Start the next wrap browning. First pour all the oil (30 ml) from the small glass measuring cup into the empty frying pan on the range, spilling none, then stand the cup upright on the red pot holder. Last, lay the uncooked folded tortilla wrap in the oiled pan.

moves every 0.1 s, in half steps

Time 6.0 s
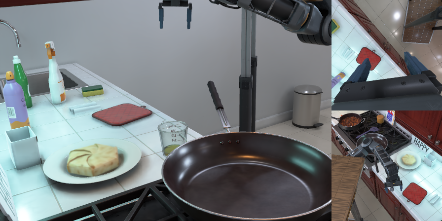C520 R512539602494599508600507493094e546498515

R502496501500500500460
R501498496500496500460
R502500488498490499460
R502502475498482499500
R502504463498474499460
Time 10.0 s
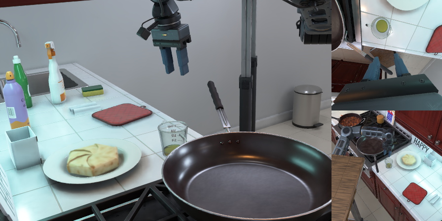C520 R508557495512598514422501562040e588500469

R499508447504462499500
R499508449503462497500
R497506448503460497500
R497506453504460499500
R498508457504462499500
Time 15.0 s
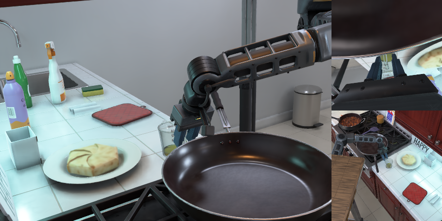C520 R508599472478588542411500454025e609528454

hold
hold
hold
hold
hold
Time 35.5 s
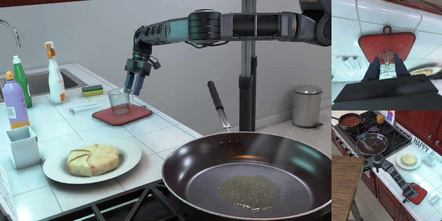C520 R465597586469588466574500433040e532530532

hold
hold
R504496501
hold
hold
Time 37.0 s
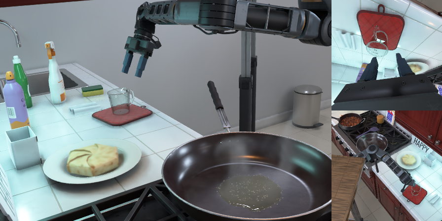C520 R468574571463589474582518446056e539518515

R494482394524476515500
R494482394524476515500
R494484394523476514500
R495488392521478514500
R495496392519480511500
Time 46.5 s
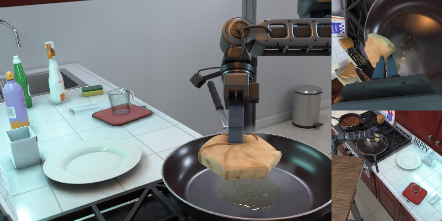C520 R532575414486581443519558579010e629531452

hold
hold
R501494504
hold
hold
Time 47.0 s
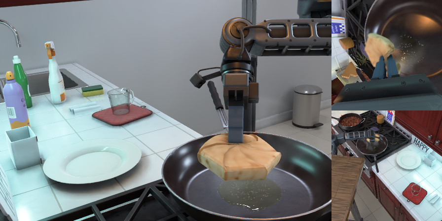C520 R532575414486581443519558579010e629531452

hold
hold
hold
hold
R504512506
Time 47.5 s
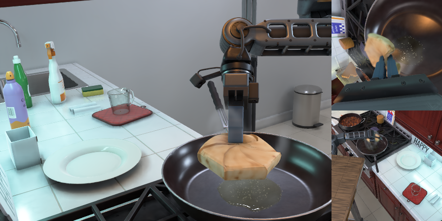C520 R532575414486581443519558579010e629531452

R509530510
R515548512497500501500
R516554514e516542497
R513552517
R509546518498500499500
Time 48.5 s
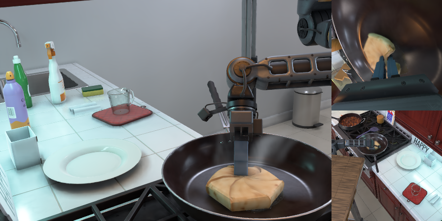C520 R536598421486581442519559578010e633545452

hold
hold
hold
hold
hold
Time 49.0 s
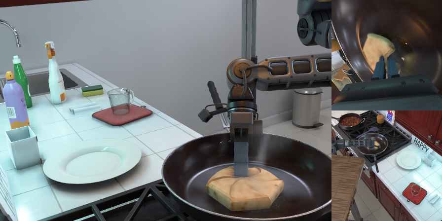C520 R536598421486581442519559578010e634545452

hold
R499498502
hold
hold
hold
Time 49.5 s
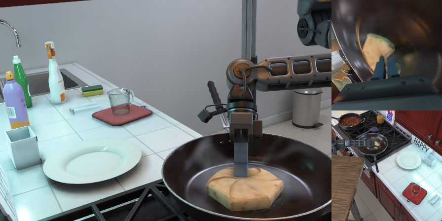C520 R536599421486581442519559578010e633545452

hold
hold
hold
R500494500500500500540
hold
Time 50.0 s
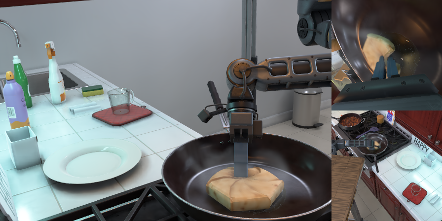C520 R536598421486581443519559578010e633545452

R499492497
R499488496
R498486493
R498486493
R498486493
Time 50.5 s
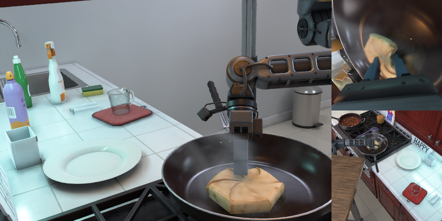C520 R535596419486581443519559578044e633544452

R499486496
R502480505
R503470516
R505450527
R507436534500500500530
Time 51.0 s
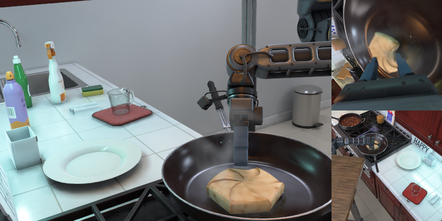C520 R536589422486581442519559578050e634540452

R510420539
R509412541
R509406541
R509406541
R508416537
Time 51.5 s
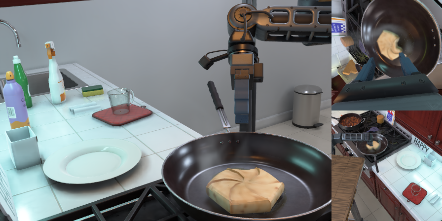C520 R539566432486580442519559578072e635527452

R507432530e499470504
R504452520
R501470515
R501484509
hold
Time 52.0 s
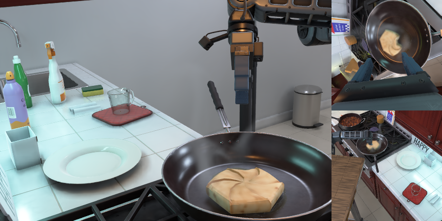C520 R539558436486581442519559578080e635522453

hold
hold
hold
hold
hold
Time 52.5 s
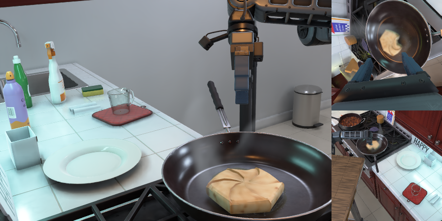C520 R539558436486581442519559578080e635522453

hold
hold
hold
hold
hold
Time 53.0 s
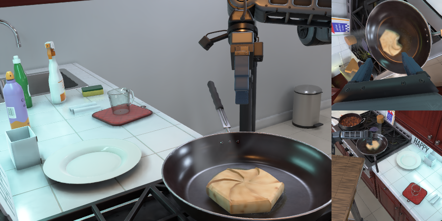C520 R539558436486581442519559578080e635522453

hold
hold
hold
hold
hold
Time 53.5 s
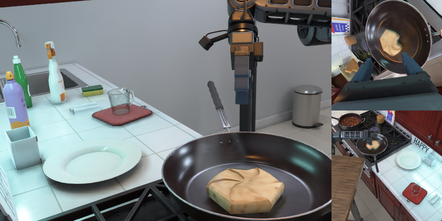C520 R539558436486581442519559578080e635522453

done
